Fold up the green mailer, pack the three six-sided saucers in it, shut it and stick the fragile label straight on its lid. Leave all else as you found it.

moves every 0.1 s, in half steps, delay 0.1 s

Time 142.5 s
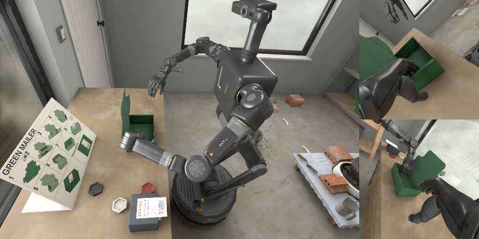C541 R486669496483594470455466418078t515500624i521594625m504594625r487593622l472594607e559617582 L471696413500599512500512401062t515492624i521415626m504415625r488414622l472412609e537651350

L510408490500490500500
L515424481500482500500
L523450472500472500500
L529472466501466498500
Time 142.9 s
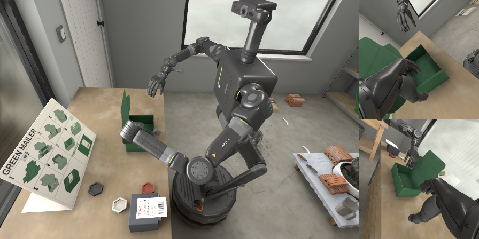C541 R486669496483594470455466418078t515500624i521594625m504594625r487593622l472594607e559617582 L473679410498599512509512401062t515492624i521415626m504415625r488414622l472412609e540646342

L532486463501464498500
L531488465500464500500e554488450
L529488466498464499500
L529488466498464499500
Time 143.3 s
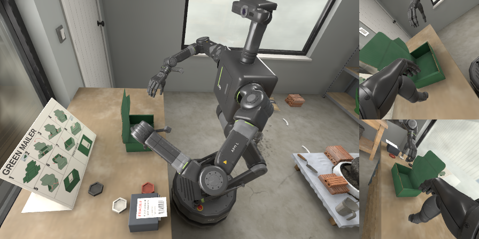C541 R486669496483594470455466418078t515500624i521594625m504594625r487593622l472594607e559617582 L479676403496599510535511407062t515492624i521415626m504415625r488414622l472412609e551644332

L530490464500464500500
L529490466500466500500
L529488466501466498500
L530488467501464498500
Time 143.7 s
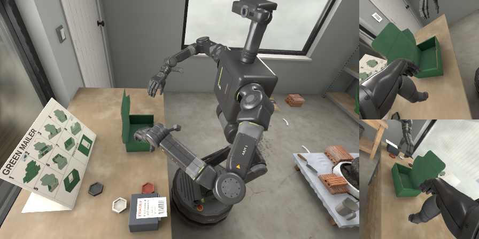C541 R486669496483594470455466418078t515500624i521594625m504594625r487593622l472594607e559617582 L485673395493599509557511419062t515492624i521415626m504415625r488414622l472412609e562641324

L529490466500464500500
L526490471500470500500
L514494483500484500500
hold
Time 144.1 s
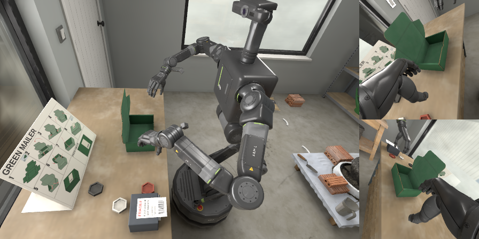C541 R486669496483594470455466418078t515500624i521594625m504594625r487593622l472594607e559617582 L490671389492599507575511434062t515492624i521415626m504415625r488414622l472412609e571637319

hold
hold
hold
hold
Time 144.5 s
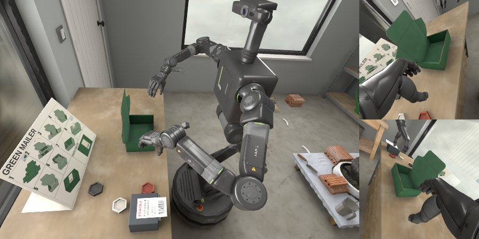C541 R486669496483594470455466418078t515500624i521594625m504594625r487593622l472594607e559617582 L490671389492599507575511435062t515492624i521415626m504415625r488414622l472412609e571637319

L499500502
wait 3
Li500499500
Lt500503501i501495501m500497501r500504499
Lt500510501i501490501m500491501r500520492l502513501
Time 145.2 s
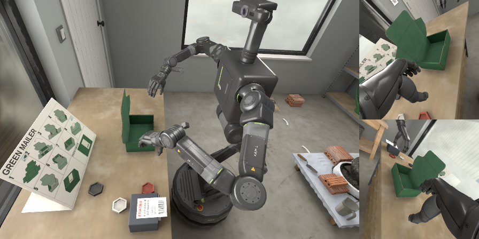C541 R486669496483594470455466418078t515500624i521594625m504594625r487593622l472594607e559617582 L490672389492599507575511435064t514493624i521413626m504414626r488415622l472412609e570637319

Lt501516499i502484499m501484500r501541472l505536492
Lt501516498i502485498m502483499r502539454l507549467
Li502491498m502487499r502523455l504533454
Li501496499m501494499r501506473l501512461
